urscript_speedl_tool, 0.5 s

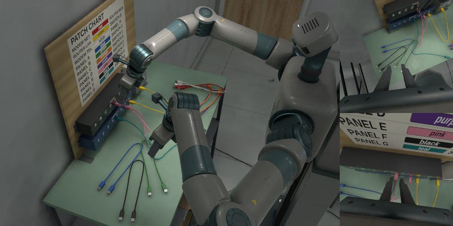R -187 867 1043, -36 92 15, 37 0 93, 23. L -29 792 693, -30 93 22, 58 0 81, 36. Base. Camera 1054, 1 67 74, 100 -2 0

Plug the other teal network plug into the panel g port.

speedl(in_tool([-0.192, 0.072, -0.055, -0.48, 0.02, 1.11]), a=5) # right
rq_move(204) # right
speedl(in_tool([0.000, 0.000, 0.000, 0.00, 0.00, 0.00]), a=5) # left
rq_move(183) # left
set_base([0.000, 0.000, 0.000])
